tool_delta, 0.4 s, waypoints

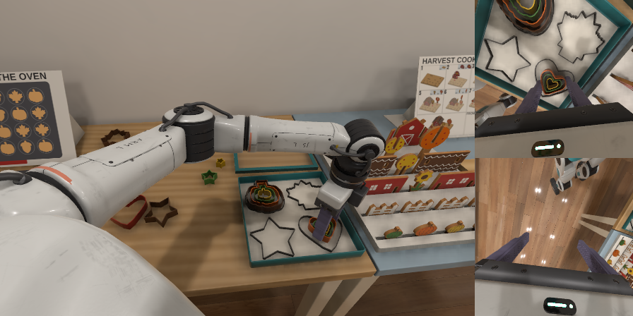R 431 205 -147, 0 100 0, -27 0 96, 128. L 219 502 337, 0 100 0, 70 0 71, 61. Base. Head 40 40. Camera 528, 0 64 77, 100 0 0

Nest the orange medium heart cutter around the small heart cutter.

L500500503500500500511 B500500500 E500500
